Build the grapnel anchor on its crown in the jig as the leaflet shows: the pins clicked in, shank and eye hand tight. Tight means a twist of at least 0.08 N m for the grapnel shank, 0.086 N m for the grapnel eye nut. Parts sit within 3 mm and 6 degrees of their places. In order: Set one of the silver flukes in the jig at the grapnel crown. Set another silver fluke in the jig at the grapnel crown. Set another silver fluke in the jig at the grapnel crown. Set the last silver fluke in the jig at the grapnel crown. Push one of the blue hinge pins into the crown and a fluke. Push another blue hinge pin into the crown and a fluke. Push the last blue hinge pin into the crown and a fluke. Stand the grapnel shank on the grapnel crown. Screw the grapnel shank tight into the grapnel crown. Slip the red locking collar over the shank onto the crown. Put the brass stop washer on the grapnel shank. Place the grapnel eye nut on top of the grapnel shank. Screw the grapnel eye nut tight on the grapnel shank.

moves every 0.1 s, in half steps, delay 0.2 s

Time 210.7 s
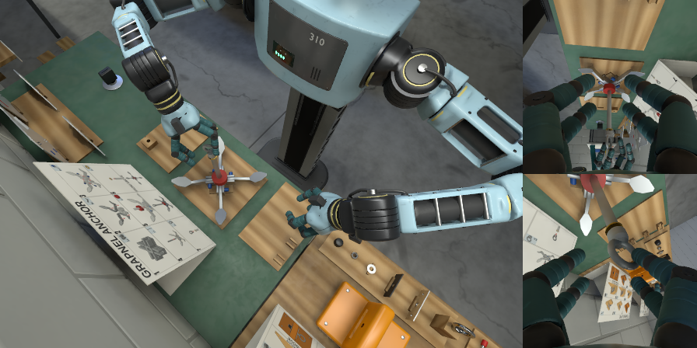C568 R466645326537585462591474533048t518467631i519531631m481533631r481467631e420617418 L525650289463589527441500420030t518523631i519477631m481476631r481523631e620601290

R466500482500486500500
R462500506500486500500i500499500
R468500523499486502500i500496500
R483500537497486501500i500495500
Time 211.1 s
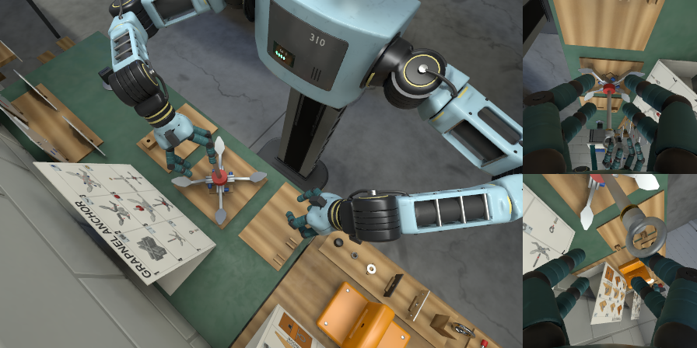C568 R462645320541585466587474541055t518467631i519538631m481533631r481467631e421618411 L525650289463589528441500420030t518523631i519477631m481476631r481523631e620601290

R502502543500484500500i500495500
R524502537500484500500i500497500
R540500523500484500500
R546500501500484500500
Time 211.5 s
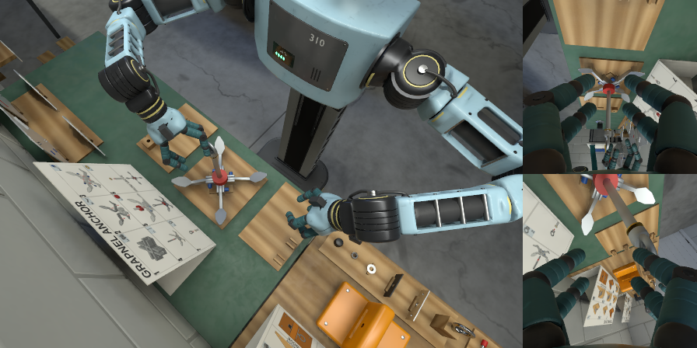C568 R460645326544585470583474549048t518467631i519531631m481533631r481467631e421617415 L525650289463589528441500420030t518523631i519477631m481476631r481523631e620601290

R543500481500484500500i500504501
R530500464500484500500
R512498456500484500500i500504501
R490500462500486500500
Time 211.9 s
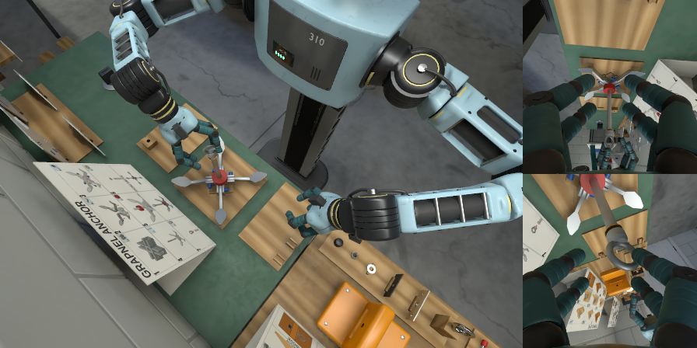C568 R467645325546585474578474557048t518467631i519531631m481533631r481467631e421618412 L525650289463589527441500420030t518523631i519477631m481476631r481523631e620601290

R474500473498486499500
R465500493498486499500i500499499
R463500511497484501500i500496499
R474500529499484502500i500495499
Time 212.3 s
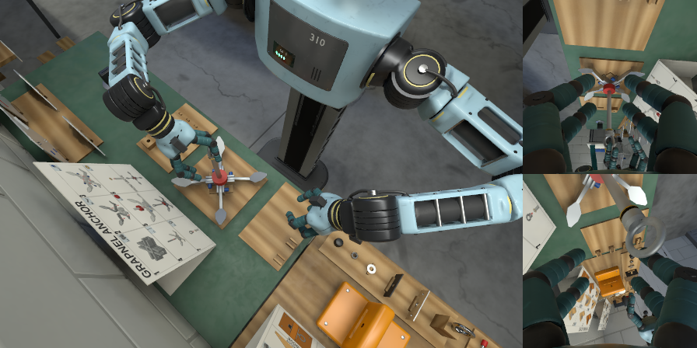C568 R466645319549584479572474564055t518467631i519538632m481533631r481467631e423618403 L525650289463589527441500420030t518523631i519477631m481476631r481523631e620601290

R488500540499484502500i500495499
R512500542500484500500
R531500534500486500500
R544500516500484500500i500502501
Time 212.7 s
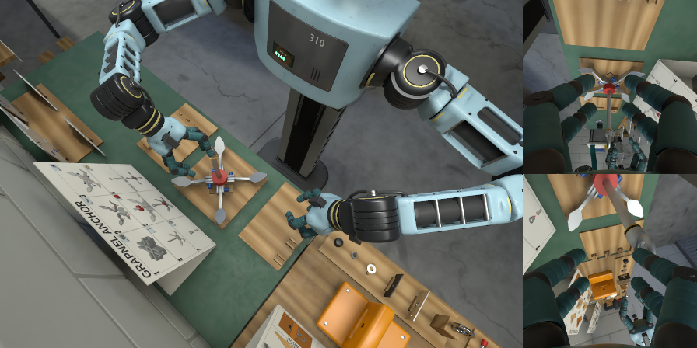C568 R462645323551585483566474571048t518467631i519531631m481533631r481467631e422618405 L525650289463589528441500420030t518523631i519477631m481476631r481523631e620601290

R549500496500484500500i500504501
R540500475500484500500i500505501
R524500463500486500500i500504501
R503500460500486500500i500503500
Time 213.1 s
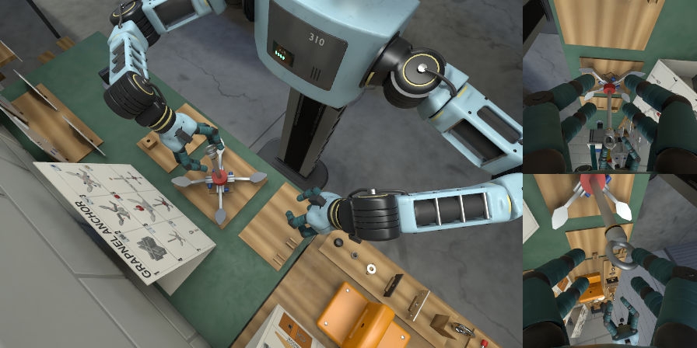C568 R469645325552585488559475577048t518467631i519531631m481533631r481467631e423619404 L525650290463589527441500420030t518523631i519477631m481476631r481523631e620601290

R486500464500486500500
R472498481500484500500i500499500
R464500498500484500500i500497500
R466500519497484501500i500495500
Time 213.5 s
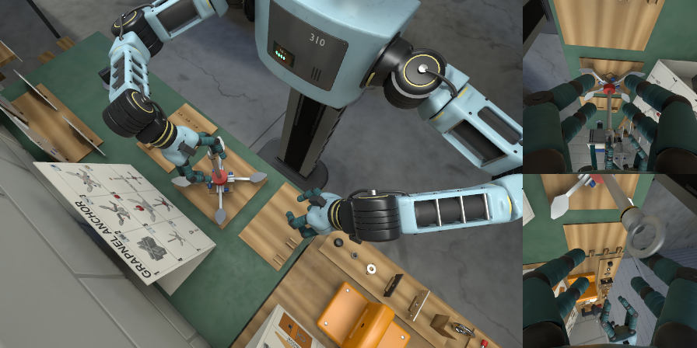C568 R469645318553584494551474582055t518467631i519538631m481533631r481467631e425618395 L525650289463589527441500420030t518523631i519477631m481476631r481523631e620601290

R477500535497486501500i500495500
R497500545499486502500i500497500
R519500543500484500500
R538500529500484500500i500501500
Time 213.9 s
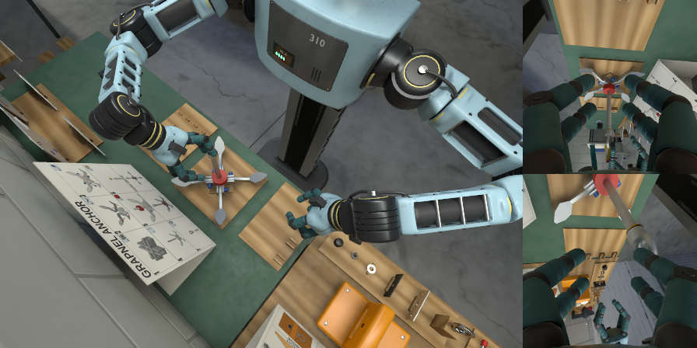C568 R464646321553585498543475586049t518467631i519531631m481533631r481467631e425617395 L525650289463589528441500420030t518523631i519477631m481476631r481523631e620601290

R548500512500484500500i500503500
R546500490500484500500i500504500
R537500473500484500500i500504500
R518500462501484498500i500503500
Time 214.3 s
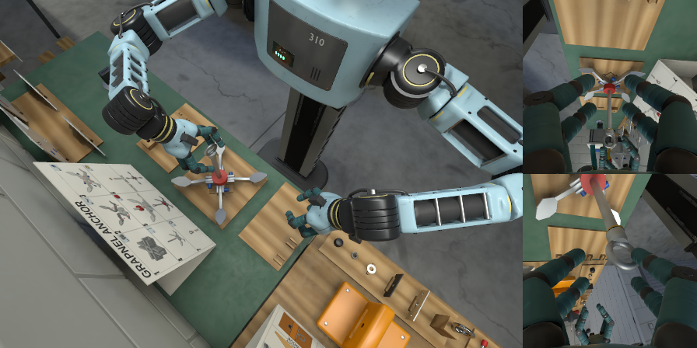C568 R470646325553585503535475590048t518467631i519531631m481533631r481467631e425618397 L525650289463589527441500420030t518523631i519477631m481476631r481523631e620601290

R500498461500486500500
R479498472500486500500
R468500488500486500500i500497500
R463500508498486499500i500496500
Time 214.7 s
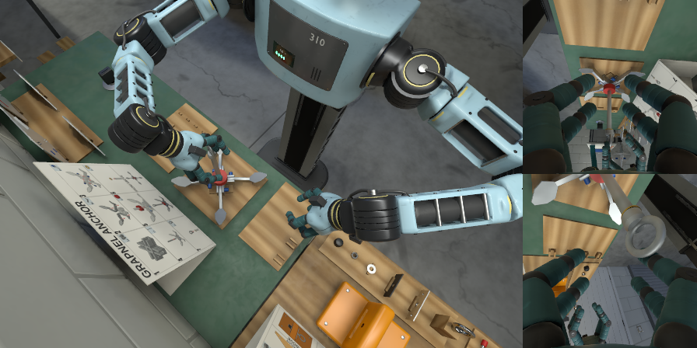C568 R473646319553584509525474593054t518467631i519537631m481533631r481467631e429617388 L525650289463589527441500420030t518523631i519477631m481476631r481523631e620601290

R468502527497484501500i500496500
R485500542497484501500
R503500546499478502500e490496517
R521498535500452500500i500502500e501472487
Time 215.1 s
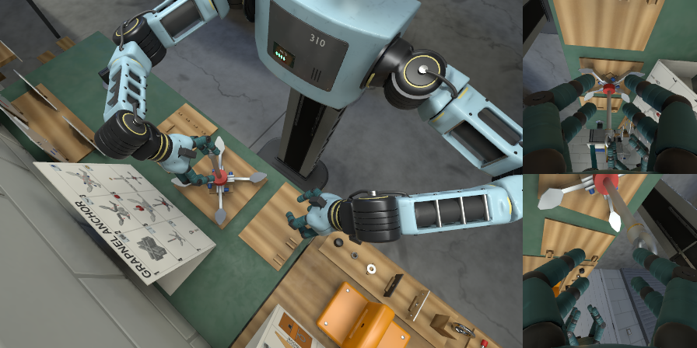C568 R467646320552584514517474595048t518467631i519531631m481533631r481467631e429616386 L525650289463589528441500420030t518523631i519477631m481476631r481523631e620601290

R526498522499422502500i500504500e514440453
R523498516494396506500i500504500e522410439
R514500515485384514500e523394444
R505502519469384521500i500501500e512404475
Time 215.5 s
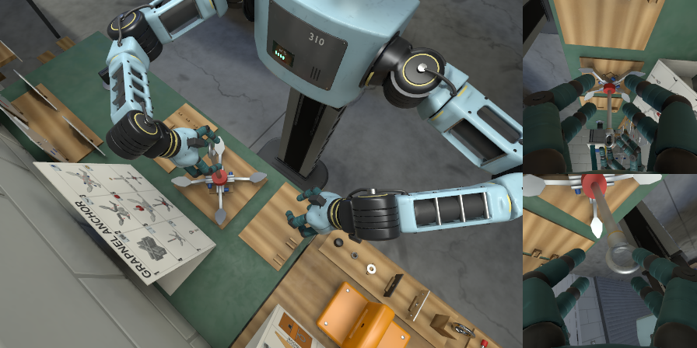C568 R470646326544585529484475596049t518467631i519532631m481533631r481467631e428612385 L525650290463589527441500420030t518523631i519477631m481476631r481523631e620601290

R500504523454388524500e495432509
R498506531444390516500
R497506537443388506500
R492504542452384495500
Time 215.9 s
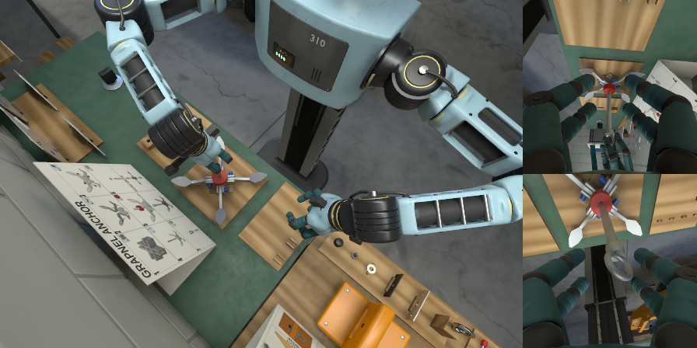C568 R471647329509595530426486566050t518467631i519533631m481533631r481467631e431595380 L525650289463589528441500420030t518523631i519477631m481476631r481523631e620601290

R490504541461386491500
R492502530476418493500
hold
hold
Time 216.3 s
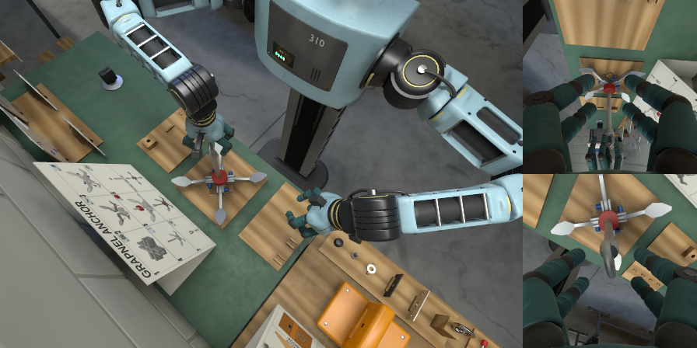C568 R469648335499600503400499504050t518467631i519533631m481533631r481467631e424595393 L525650289463589528441500420030t518523631i519477631m481476631r481523631e620602290

hold
hold
Rt500506500i500494500m500494500r500506500
Rt500512500i500488500m500488500r500512500
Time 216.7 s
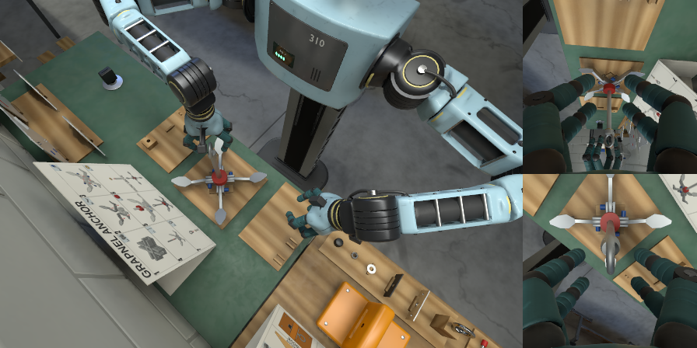C568 R469648336500600500400500494050t518467631i519533631m481533631r481467631e422596396 L525650289463589528441500420030t518523631i519477631m481476631r481523631e620602290

Rt500512500i500488500m500488500r500512500
Rt500513500i500488500m500488500r500512500
Rt500506500i500490500m500490500r500507500
Rt500506500i500496500m500495500r500505500
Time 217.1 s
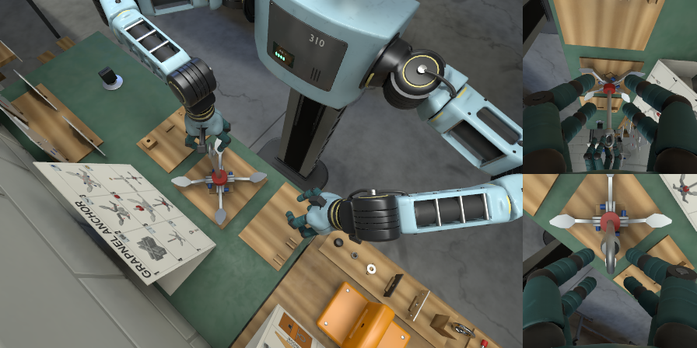C568 R469648336500600500400500494029t518478631i519523631m481522631r481478631e422596396 L525650289463589528441500420030t518523631i519477631m481476631r481523631e620602290

Ri500496500m500496500r500505500
Rt500507498i500493498m500493498r500508498
R501500503500502500500t500501500i500498500m500498500r500502500
R502500504500518500500
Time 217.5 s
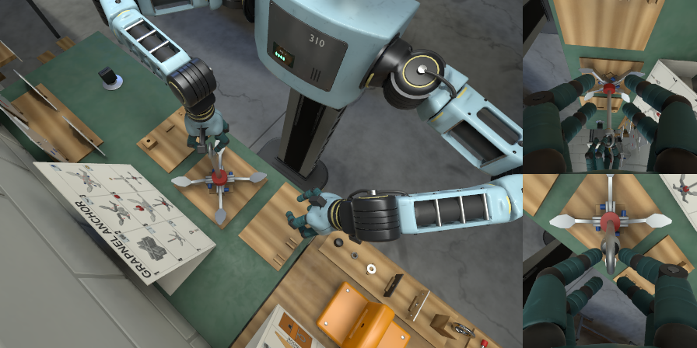C568 R469648336500600500400500494014t518485631i519516631m481515631r481485631e422596396 L525650289463589528441500420030t518523631i519477631m481476631r481523631e620602290

R505500503500538500500i500501501m500502501
R511500502500566500500t500499500
R514500499500588500500
R516498496500600500500
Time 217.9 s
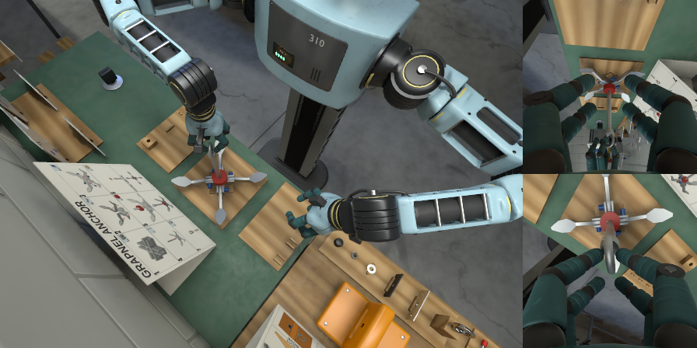C568 R470649336500600500400500509012t518486631i519514631m481513631r481486631e422596396 L525650289463589528441500420030t518523631i519477631m481476631r481523631e620602290

R515498495500604500500e506490485
R514498492500606500500
R511500490497606501500
R509500489497606501500
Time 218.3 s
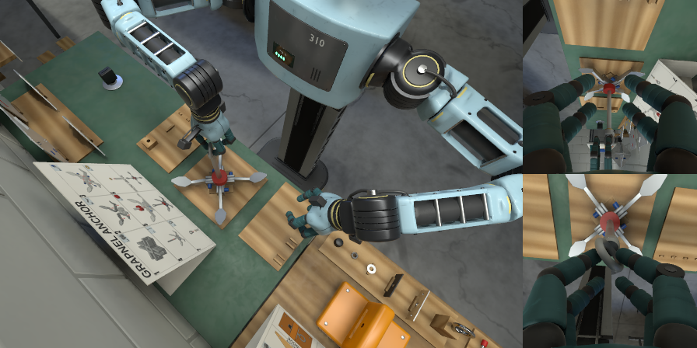C568 R472648335501600500424500565012t518486631i519514631m481514631r481486631e423595394 L525650289463589528441500420030t518523631i519477631m481476631r481523631e620602290

R507500488500606500500
R505500487500606500500
R502500485500606500500
R499500486500606500500
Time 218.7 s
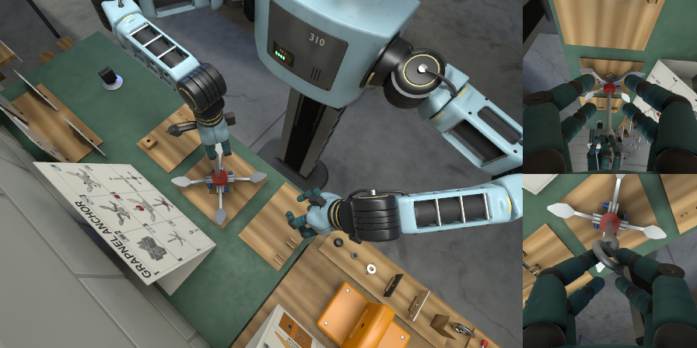C568 R474649332500600500479500598012t518486631i519514631m481514631r481486631e424594391 L525650289463589528441500420030t518523631i519477631m481476631r481523631e620601290

R496498486500602500500
R496498491500586500500e504492493
R495500493500566500500t501501500
R498500496497540501500
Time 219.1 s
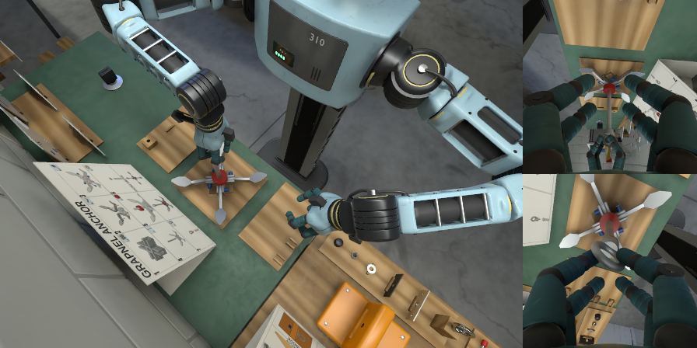C568 R473649329500600500542500591013t518485631i519515631m481514631r481486631e425594389 L525650289463589528441500420030t518523631i519477631m481476631r481523631e620601290

hold
R501498503500506500500
Rt501502499
hold
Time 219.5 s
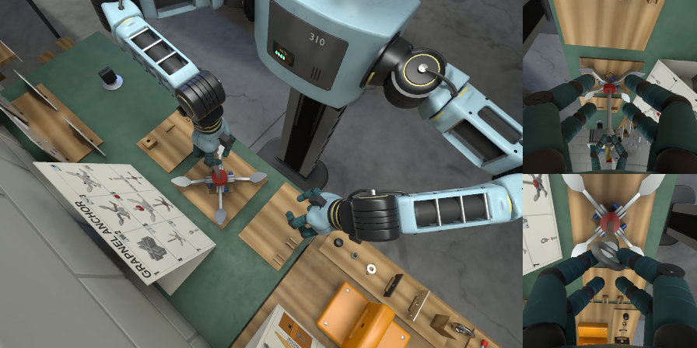C568 R473649328499600499562501578013t518485631i519515631m481514631r481486631e426593388 L525650289463589528441500420030t518523631i519477631m481476631r481523631e620601290

Rt501496499i500505499m500506500r500494500
Rt501483499i500517499m500516500r500484500
R501496503t501481499i500520499
Rt500483499i500518499
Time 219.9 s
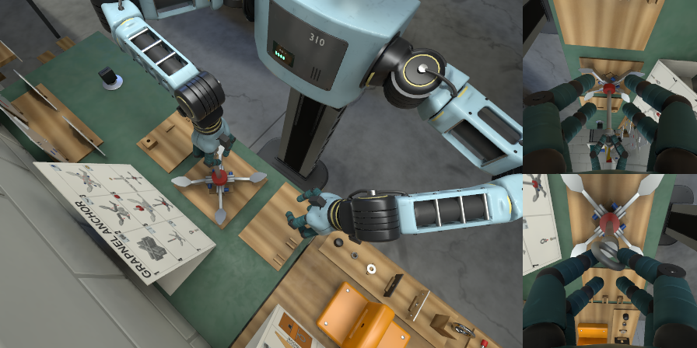C568 R473649328500600500562500578017t519484631i519516631m481516631r481483631e426593388 L525650289463589528441500420030t518523631i519477631m481476631r481523631e620601290

R499494502t500495500i500505500
R498478503t499502501i500499501
R500456504i500496501
R500436504
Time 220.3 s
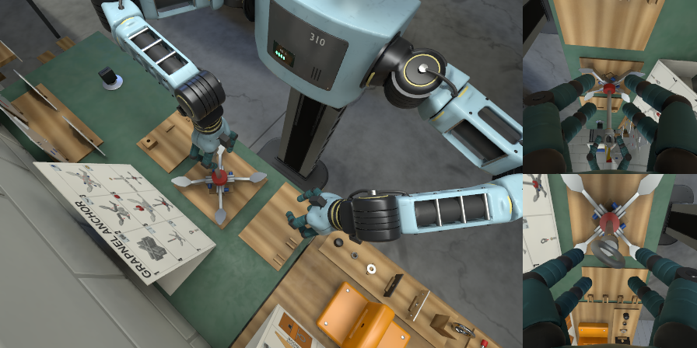C568 R473648328500600500562500578052t519466630i519534630m481529631r481470631e426593388 L525650289463589528441500420030t518523631i519477631m481476631r481523631e620601290

R495428509
R478442526t500501500
R457464549
R433488574500500500500
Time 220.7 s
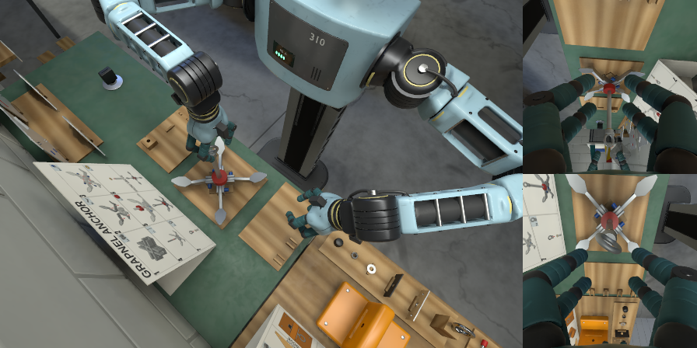C568 R472637329500600500563500578045t518469631i519531631m481530631r481470631e426589389 L525650289463589528441500420030t518523631i519477631m481476631r481523631e620601290

R418500593
R411506601
R417508595
R434508577
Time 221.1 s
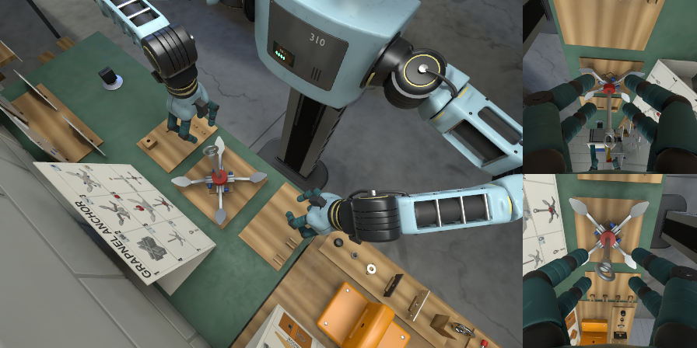C568 R460634341500600499563501578044t518470631i519530631m481530631r481470631e421588403 L525650289463589528441500420030t518523631i519477631m481476631r481523631e620601290

R454506554
R475504531
hold
hold
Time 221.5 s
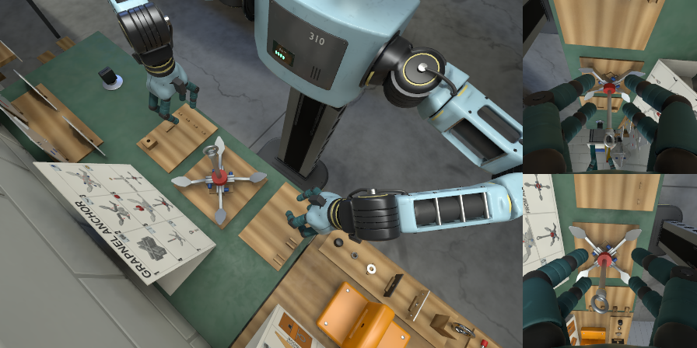C568 R449636354500600499563501578044t518470631i519530631m481530631r481470631e418592422 L525650290463589527441500420030t518523631i519477631m481476631r481523631e620601290

hold
hold
hold
hold
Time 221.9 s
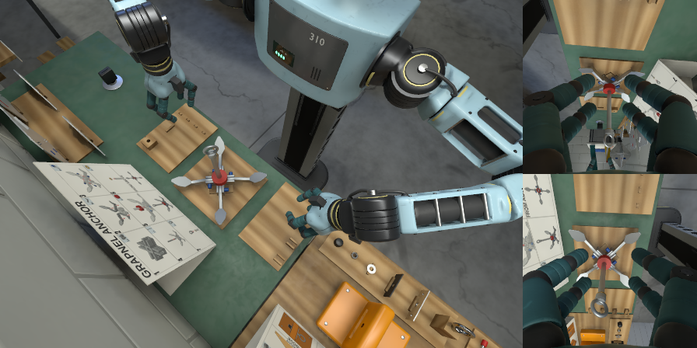C568 R448636355500600500562500578044t518470631i519530631m481530631r481470631e418592424 L525650289463589528441500420030t518523631i519477631m481476631r481523631e620601290

hold
hold
hold
hold
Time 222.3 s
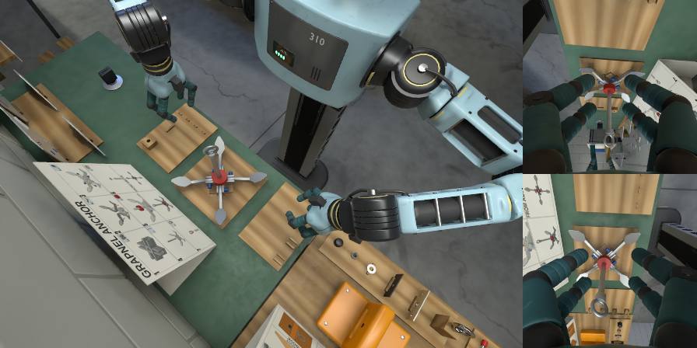C568 R448636355500600500563500578044t518470631i519530631m481530631r481470631e418592424 L525650289463589527441500420030t518523631i519477631m481476631r481523631e620601290

hold
hold
